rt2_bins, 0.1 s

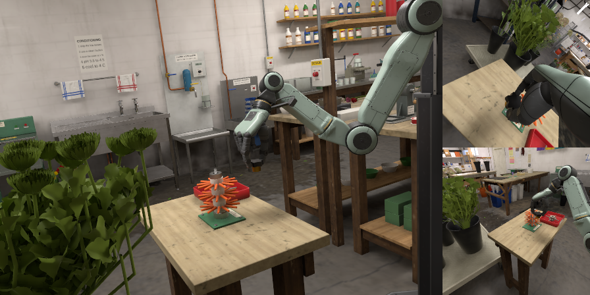R 564 -246 206, 0 -1 -100, 98 18 0, 24, tips 19 26 149, 20 85 150, 8 53 76, -13 50 68. Camera 1179 721 508, -45 -87 -21, -87 48 -12

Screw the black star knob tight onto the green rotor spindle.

0 139 116 135 128 129 136 235 128 128 128 128 128 128 128 128 128 128 128 128
